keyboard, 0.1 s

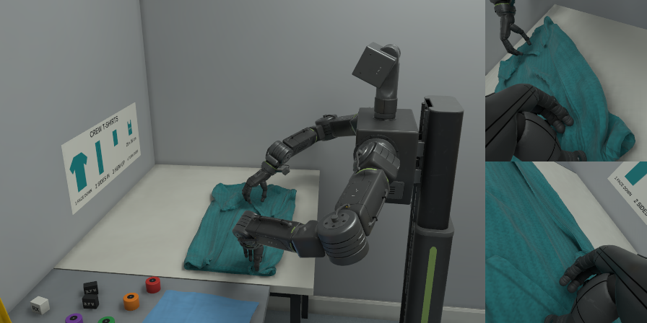R 31 738 1606, -3 100 -1, -96 -3 -29, 36, tips 13 15 104, 18 64 106, 4 63 105, -11 64 102, -23 66 92. L 25 755 1200, 0 100 4, -10 4 -99, 30, tips 12 -18 104, 18 -61 106, 4 -61 105, -10 -61 103, -23 -63 92. Base. Camera 775, -1 34 94, 100 3 0

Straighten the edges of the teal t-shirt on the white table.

R> a1 f4 l1
